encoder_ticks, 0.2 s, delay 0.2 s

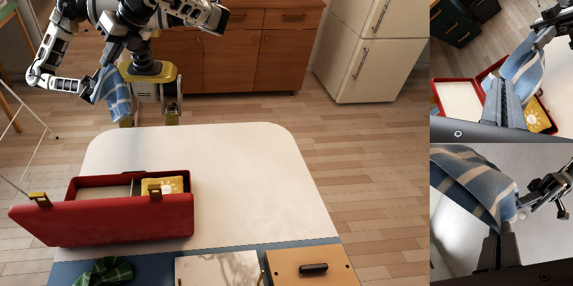R joints 30 32 -61 116 -89 -39 -23, 468 -18 376, 71 44 55, -70 48 53, 2. L joints 105 22 -70 58 114 -92 -87, 542 54 493, 4 -59 -81, -73 54 -42, 3. Torso joints 474. Base. Camera 1200 312 841, -73 2 -68, 0 100 3
2389,2409,1358,3365,1034,1608,1789,2,3237,2299,1249,2709,3350,997,1058,3,474,0,0,2048

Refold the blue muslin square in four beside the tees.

2465,2425,1351,3469,1475,1575,1329,0,3232,2290,1247,2637,3343,991,1059,4,474,0,0,2048
